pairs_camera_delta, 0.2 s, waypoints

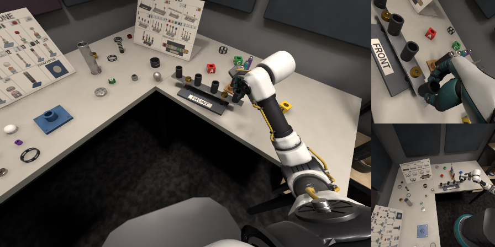R 214 -123 634, -4 57 82, -4 -82 57, 23, tips 14 26 124, 22 64 125, 6 64 125, -10 43 56, -22 42 51. Base. Head -18 48. Camera 542, 3 -58 -81

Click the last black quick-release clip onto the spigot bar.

position x=-1 y=+7 z=+9 rotation rx=-0.3 ry=+0.0 rz=+0.0 grip=-15 thumb thumb_x=+4 thumb_y=+37 thumb_z=-15 index index_x=-2 index_y=-21 index_z=-9 middle middle_x=+0 middle_y=-18 middle_z=-9 ring ring_x=+0 ring_y=+0 ring_z=+0 little little_x=+0 little_y=+0 little_z=+0 | base forward=+0 left=+0 turn_left=+0.0
